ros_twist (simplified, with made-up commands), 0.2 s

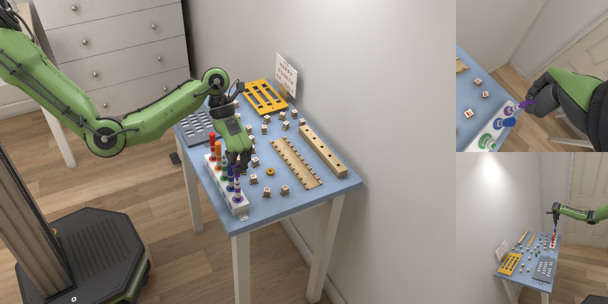R 479 -517 182, -11 4 -99, 3 -100 -5, 10, tips 15 33 124, 24 56 126, 6 60 126, -10 43 56. Base. Camera 102 -1155 927, 35 64 -69, 85 -52 -4

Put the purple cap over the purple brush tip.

twist: {linear: {x: 0.008, y: -0.003, z: -0.004}, angular: {x: 0.12, y: 0.33, z: 0.54}}
gripper: {position: 0.000}
thumb: {thumb_x: 0.000, thumb_y: 0.000, thumb_z: 0.000}
index: {index_x: 0.000, index_y: 0.000, index_z: 0.000}
middle: {middle_x: 0.000, middle_y: 0.000, middle_z: 0.000}
ring: {ring_x: 0.000, ring_y: 0.000, ring_z: 0.000}
cmd_vel: {linear: {x: 0.000, y: 0.000}, angular: {z: 0.00}}
